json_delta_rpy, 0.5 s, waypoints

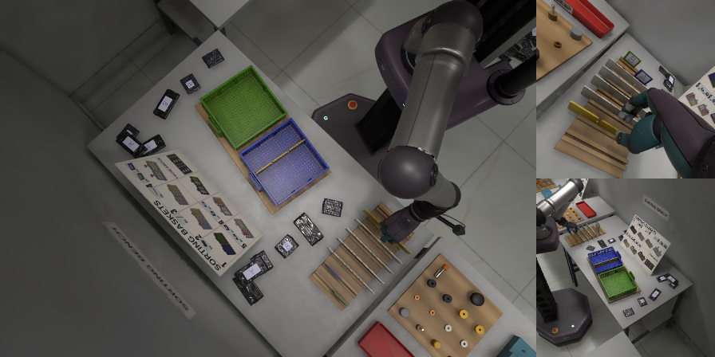R 247 375 844, 0 0 -100, 95 31 0, 20, tips 15 29 124, 24 65 126, 6 64 125, -10 40 66, -21 39 60. Base. Camera 607 217 1972, -7 -15 -99, -89 45 0

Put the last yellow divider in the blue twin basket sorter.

{"arm": {"position": {"x": 1.2, "y": 0.2, "z": -38.6}, "thumb": {"thumb_x": 0.1, "thumb_y": -0.1, "thumb_z": 0.0}, "index": {"index_x": 0.1, "index_y": 0.0, "index_z": 0.1}, "middle": {"middle_x": 0.0, "middle_y": -0.3, "middle_z": -0.6}, "ring": {"ring_x": -0.1, "ring_y": 0.1, "ring_z": -0.7}, "little": {"little_x": 0.3, "little_y": 0.8, "little_z": -0.4}}, "base": {"forward": 0.0, "left": -0.1, "turn_left": 0.0}}
